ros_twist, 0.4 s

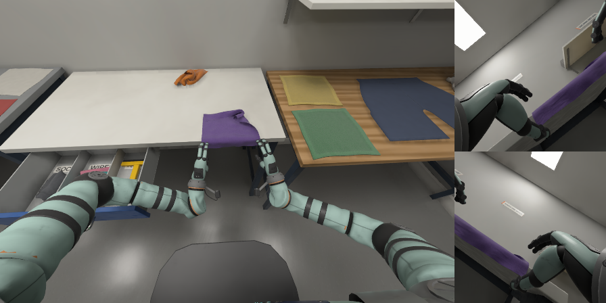R 512 -152 811, 92 31 -25, 26 0 97, 65, tips 13 1 104, 18 78 106, 3 78 105. L 509 56 808, 95 -17 -25, -25 0 -97, 65, tips 12 -1 104, 18 -79 106, 3 -78 105. Base. Head -3 45. Camera 165 -5 1310, 57 -4 -82, -5 -100 1

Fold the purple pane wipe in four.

right_twist: {linear: {x: 0.026, y: 0.001, z: 0.000}, angular: {x: 0.00, y: 0.00, z: 0.00}}
right_gripper: {position: 0.065}
right_thumb: {thumb_x: 0.000, thumb_y: 0.000, thumb_z: 0.000}
right_index: {index_x: 0.000, index_y: 0.000, index_z: 0.000}
right_middle: {middle_x: 0.000, middle_y: 0.000, middle_z: 0.000}
left_twist: {linear: {x: 0.028, y: 0.000, z: 0.001}, angular: {x: 0.00, y: 0.00, z: 0.00}}
left_gripper: {position: 0.065}
left_thumb: {thumb_x: 0.000, thumb_y: 0.000, thumb_z: 0.000}
left_index: {index_x: 0.000, index_y: 0.000, index_z: 0.000}
left_middle: {middle_x: 0.000, middle_y: 0.000, middle_z: 0.000}
cmd_vel: {linear: {x: 0.000, y: 0.000}, angular: {z: 0.000}}
head: {pan: 0.00, tilt: 0.00}
